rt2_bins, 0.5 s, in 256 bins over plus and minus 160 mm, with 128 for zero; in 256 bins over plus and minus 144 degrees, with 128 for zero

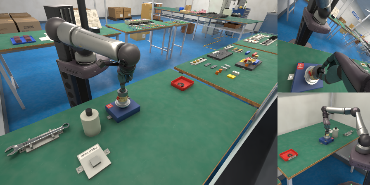R 486 -192 155, 0 0 -100, -64 77 0, 7, tips 14 31 125, 16 62 126, 7 43 74, -10 40 66, -21 39 59. Base. Camera 810 -679 542, -35 74 -58, 89 46 4

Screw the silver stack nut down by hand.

0 128 128 128 128 128 73 255 130 139 124 131 113 123 128 128 124 128 128 124 129 129 124 128 128 128
